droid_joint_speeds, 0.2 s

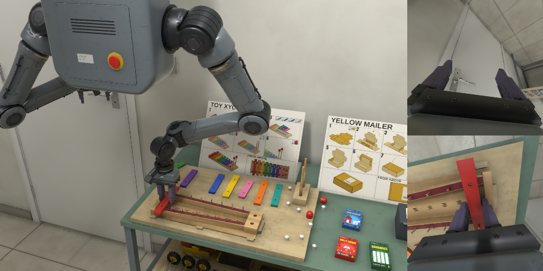R joints 24 27 -98 104 -53 -65 148, 106 -69 64, 0 0 -100, 0 100 0, 31. L joints -26 30 -6 138 32 -90 26, 347 365 313, 39 27 -88, -57 82 0, 94. Torso joints 655. Base. Camera -972 -651 944, 83 33 -46, 36 -93 -3

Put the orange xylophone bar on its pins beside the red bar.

[-0.10, 0.06, 0.23, 0.17, -0.36, -0.08, 0.17, 0.58, 0.00, 0.00, 0.00, 0.00, 0.00, 0.00, 0.01, 0.00, 0.000, 0.000, 0.000, 0.00]
